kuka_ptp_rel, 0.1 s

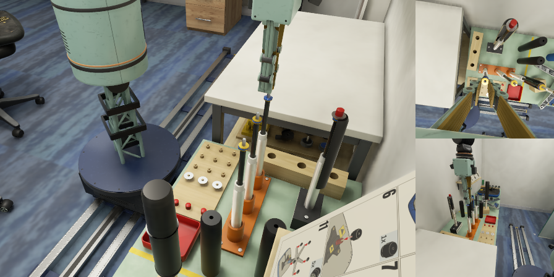R joints 72 42 115 0 23 -21, 245 -659 391, 0 0 -100, -78 -63 0, 20. Torso joints 218. Base. Camera -213 -1197 799, 36 67 -65, 88 -48 0

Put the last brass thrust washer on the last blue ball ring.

PTP_REL {A1 0.03, A2 0.29, A3 0.14, A4 0.02, A5 -0.45, A6 -0.05}
GRIP(14.3)
